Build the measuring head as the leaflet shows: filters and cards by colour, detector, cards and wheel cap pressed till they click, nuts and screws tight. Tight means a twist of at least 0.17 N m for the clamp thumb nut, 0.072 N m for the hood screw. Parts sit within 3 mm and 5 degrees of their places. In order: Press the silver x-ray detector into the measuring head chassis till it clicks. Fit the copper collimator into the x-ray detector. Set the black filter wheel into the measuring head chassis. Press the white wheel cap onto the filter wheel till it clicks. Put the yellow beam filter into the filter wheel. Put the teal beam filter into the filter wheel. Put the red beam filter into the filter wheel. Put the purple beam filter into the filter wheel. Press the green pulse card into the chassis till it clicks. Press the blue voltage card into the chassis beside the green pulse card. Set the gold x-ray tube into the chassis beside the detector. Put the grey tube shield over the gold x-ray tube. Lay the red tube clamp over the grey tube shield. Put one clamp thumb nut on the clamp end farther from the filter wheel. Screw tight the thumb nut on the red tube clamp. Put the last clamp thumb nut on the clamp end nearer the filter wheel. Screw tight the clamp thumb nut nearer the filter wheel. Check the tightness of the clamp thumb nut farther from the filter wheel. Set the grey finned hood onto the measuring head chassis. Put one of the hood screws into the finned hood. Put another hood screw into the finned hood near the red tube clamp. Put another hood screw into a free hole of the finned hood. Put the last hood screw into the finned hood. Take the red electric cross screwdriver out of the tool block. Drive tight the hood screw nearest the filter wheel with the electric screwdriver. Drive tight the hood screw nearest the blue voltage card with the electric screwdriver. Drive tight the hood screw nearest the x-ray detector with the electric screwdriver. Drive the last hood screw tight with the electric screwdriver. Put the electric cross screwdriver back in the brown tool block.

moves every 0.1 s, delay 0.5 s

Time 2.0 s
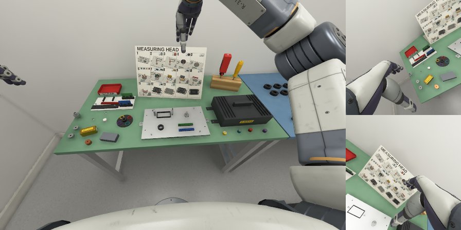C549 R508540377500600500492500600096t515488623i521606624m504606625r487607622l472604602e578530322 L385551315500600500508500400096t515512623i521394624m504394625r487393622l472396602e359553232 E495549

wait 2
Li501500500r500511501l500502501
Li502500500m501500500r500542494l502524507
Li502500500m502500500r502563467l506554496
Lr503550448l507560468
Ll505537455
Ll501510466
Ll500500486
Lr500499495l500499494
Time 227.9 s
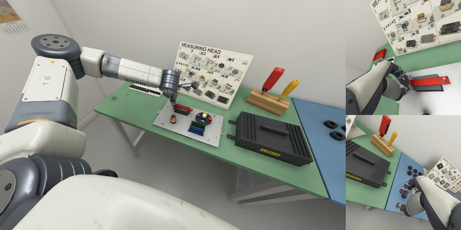C549 R639582270500600500557500582027t515526625i524568625m507568625r490540566l479540559e626565172 L500611372500600500495500400014t515468624i524435626m506444624r490460561l479460555e419538338 E523549

Lr500499499l500499499
L503499500500504499500t502476490i498514495m500506497r499499500
L503499501500512499500t503465483i497520493m499512494
L504499501500517500500i497520492r500499500
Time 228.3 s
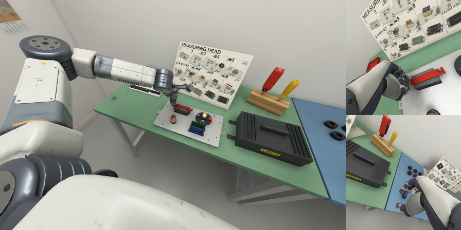C549 R639582270500600500557500582027t515526625i524568625m507568625r490540566l479540559e626565172 L500611372499600500479500402012t516468624i524435625m506445624r490459557l478459552e416539337 E523549

L505498501500519500500t503464482i497522492m499511494r500499499
L505498501500519499500i498523491m500505497e492498495
L506499502500519499500m501501500
L506499502500520500500
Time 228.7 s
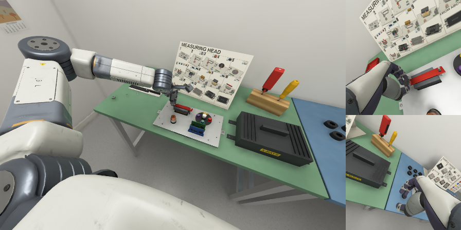C549 R639582270500600500557500582027t515526625i524568625m507568625r490540566l479540560e626565172 L500611372500600500471500404011t516467623i523436625m506446623r490458557l478459551e414539336 E523549

L507499500500520500500t501463481m500498502
L507499500500516499500
Lt499462481m500496503
hold
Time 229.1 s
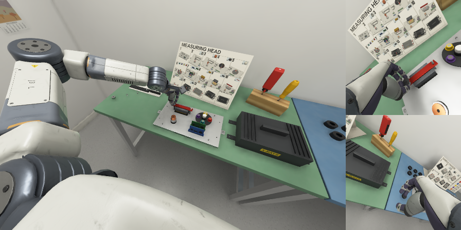C549 R639582270500600500557500582027t515526625i524568625m507568625r490540566l479540560e626565172 L500611373500600500447500415007t518467624i525435625m505454620r490457556l478458551e410539334 E523549

L507499500
hold
Lt498480492i496512496m500497501
Lt500499500i500500501m500499500
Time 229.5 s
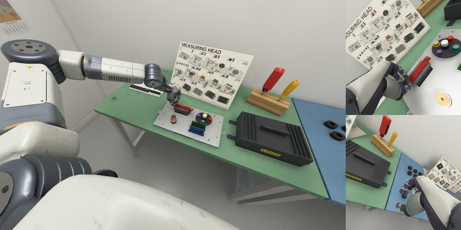C549 R639582270500600500557500582027t515526625i524568625m507568625r490540566l479540560e626565173 L501611373500600500431500428006t519467624i527436625m505455620r490457556l478458551e408540333 E523549

Lt500502500i500498500m500498500
L507499500500501500500t500503500i501496500m500495501
Lt498508499i500490499m500484503r500501502l500501501
Lt496511500i498490500m500473506r500500504l501503503
Lt496510500i497496500m501469508r500501503l501502505
Lt497504500i498501500m502463508r500502506
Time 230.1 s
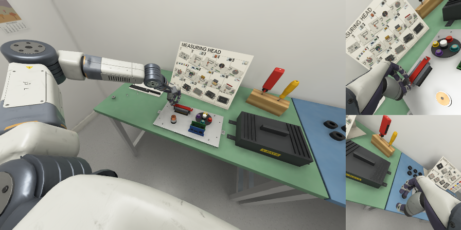C549 R639582270500600500557500582027t515526625i524568625m507568625r490540566l479540559e626565172 L501611373500600500431500428010t520471624i527434626m505457618r490457556l478458551e408540333 E523549

Lt499499500i499502500m502486503r500502505l500500502
Lm501501501r500501505l500500502
L498500500m500508500r500500502
Lr500500502l501500502
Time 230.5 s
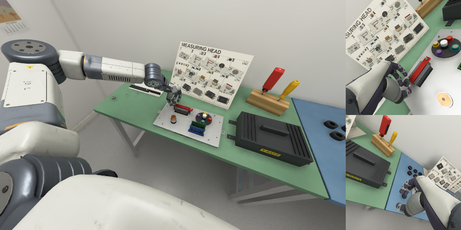C549 R639582270500600500557500582027t515526625i524568625m507568625r490540566l479540559e626565172 L502611373500600500430500429039t516481624i525425625m505430624r490458560l479461555e408539333 E523549

hold
Ll500500502
hold
Ll500500501
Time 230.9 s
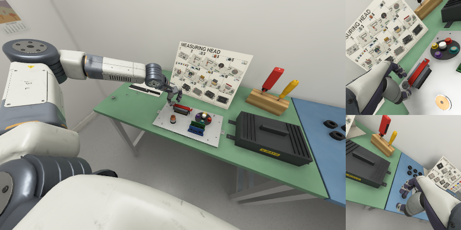C549 R639582270500600500557500582027t515526625i524568625m507568625r490540566l479540560e626565172 L502611373500600500430500429038t515480624i524427625m507426625r490460565l478461557e408539333 E523549

hold
L500500499
L499500498
L499500498500490500500
L499500499500471500500
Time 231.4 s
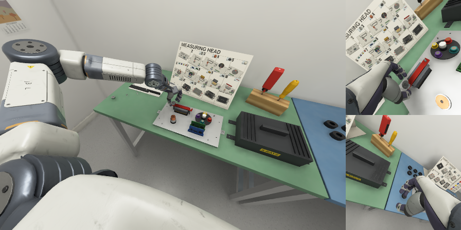C549 R639582270500600500557500582027t515526625i524568625m507568625r490540566l479540559e626565172 L502611373500600500430500429038t515479624i524427625m507427625r490460566l478461559e408539333 E523549

L501500499500457500500
L501500500500450500500
L501500501500447500500e544497518
L501500500500445500500
L501500500500446501500e552500515
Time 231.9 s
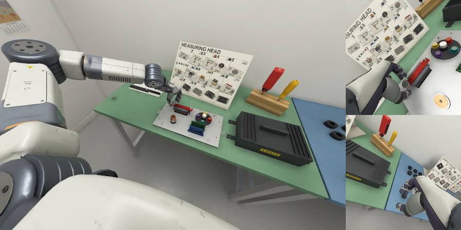C549 R639582270500600500557500582027t515526625i524568625m507568625r490540566l479540560e626565172 L501611372500600500439500421038t515479624i524427625m507427625r490460566l479461559e409540334 E523549

L500501500500446501500
L500501499500453501500e541505508
L499501497500472501500
L498500497
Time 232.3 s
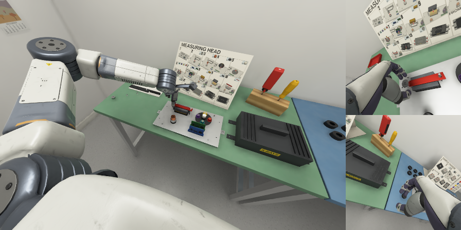C549 R639582270500600500557500582027t515526625i524568625m507568625r490540566l479540560e626565172 L501611372501600500519499402038t515479624i524427625m507427625r490460566l479461559e425540341 E523549

hold
hold
L500500500t500499500i500503500m500502500
Lt500496500i500505500m500505500
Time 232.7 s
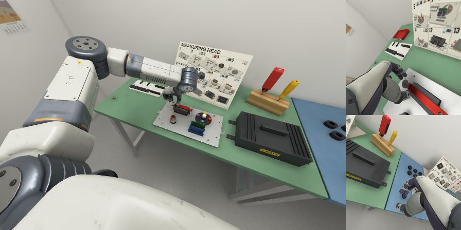C549 R639582270500600500557500582027t515526625i524568625m507568625r490540566l479540560e625565172 L501611372500600500572500430038t515479624i524427625m507427625r490460566l479461559e440541344 E523549

Li500505500
Lt499496500i500505500m500505500
Lt499497500i500505500m500505500
Lt500497500i500505500m500505500
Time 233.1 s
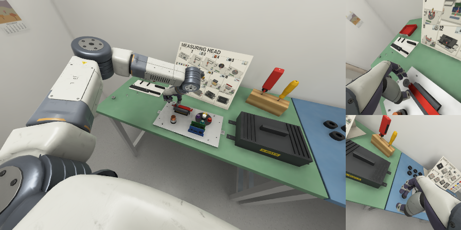C549 R639582270500600500557500582027t515526625i524568625m507568625r490540566l479540560e626565172 L501611372500600500574500432038t515479624i524427625m507427625r490460566l479461559e441541344 E523549

Lt500496500i500506500m500505500
Lt500496500i499500500m500505500
Lt500496500m500505500
Lt500501500m500505500
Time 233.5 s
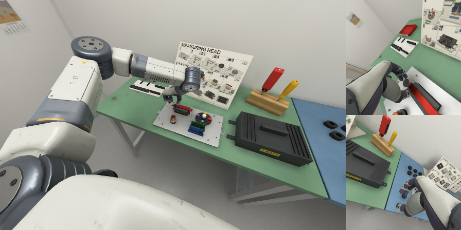C549 R639582270500600500557500582027t515526625i524568625m507568625r490540566l479540560e626565172 L501611371500600500574500432027t515475624i524433625m507433625r490460566l479461559e441541344 E523549

Lt500499499i500504499m500501499
Lt501492498i500508498m499503498r500500498l500500499
Lt501488497i499508498m499505497r500500497l501500497
L500500500500508500500t501490498r500500497
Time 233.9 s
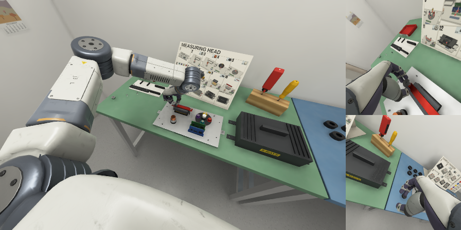C549 R639582270500600500557500582027t515526625i524568625m507568625r490540566l479540559e626565172 L501611372500600500574500432020t515472624i524435626m507439625r490460566l479461559e441541344 E523549

L500500500500519500500t501489497i498508498r500500497l501499497
L500500501500526500500i499508498r500500497
L500500501500528500500i499509498r500500497l501500498e478495495
L500499501500528500500t500490497r500500497l500500498
L501499502500528500500t500488497i499510497l500500498
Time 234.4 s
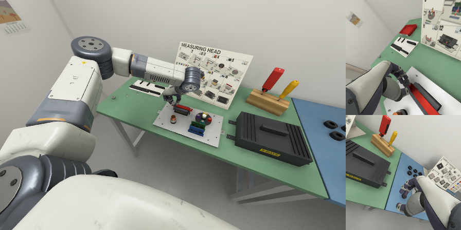C549 R639582270500600500557500582027t515526625i524568625m507568625r490540566l479540559e625565172 L500611371500600500568500426016t515470624i524436626m506442624r490460563l479461557e439541344 E523549

L501499502500529500500t500487496i498512496r500499497l500500498
L502499502500529499500t500486496l500499498e474499491
L502499502500528499500t498485495
L503499501500528499500t496485495r499499499
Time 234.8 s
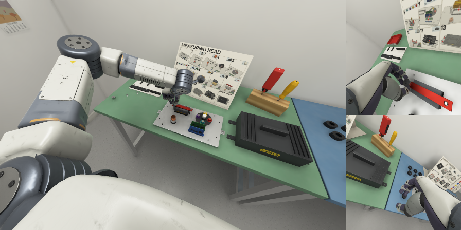C549 R639582270500600500557500582027t515526625i524568625m507568625r490540566l479540560e626565172 L500611372499600500538500407013t516468623i524436626m505444623r490460560l479460554e431539342 E523549

L502500501500520500500m501500501l500499499
L502500500500509500500
Lt502486496i499514496m501500501r500499499
L503500500500501499500
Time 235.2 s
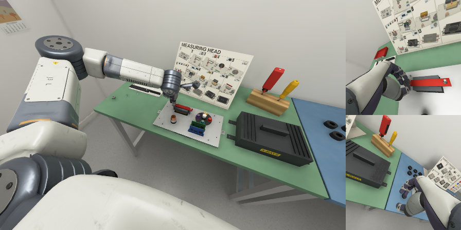C549 R639582270500600500557500582027t515526625i524568625m507568625r490540566l479540560e626565172 L500611372499600500497500400014t519469624i523435626m505445623r490459557l479460552e420539339 E523549

hold
hold
L503500499500507500500
L504500500500515500500t504475490i496518493m500504498l500500501
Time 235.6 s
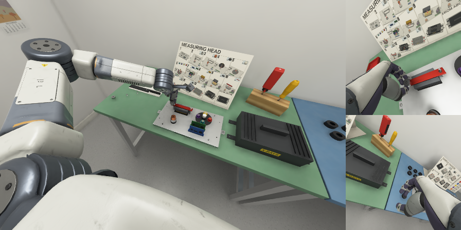C549 R639582270500600500557500582027t515526625i524568625m507568625r490540566l479540560e626565172 L500611373499600500479500402011t513467623i524436626m506446624r490458557l478459551e415540337 E523549

L504500500499519500500t505464483i495524490m499509495e490499495
L505500500499519499500t505464482r500499500e491498495
L506500500500519499500t504463481i498526489m500508496
L506500500500519499500m500505498l501500499
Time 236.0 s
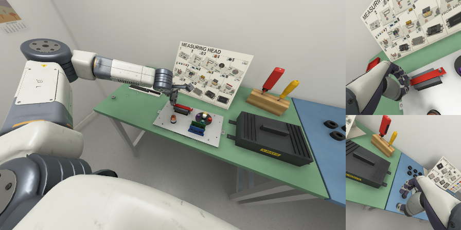C549 R639582270500600500557500582027t515526625i524568625m507568625r490540566l479540560e626565172 L500611373499600501475501403011t514468623i525437626m506446623r490458556l478459551e414540336 E523549

L507500500499520500500i502527489m500502500
L507500499499518500500
L507500499500511499500t500463481m501499502
hold
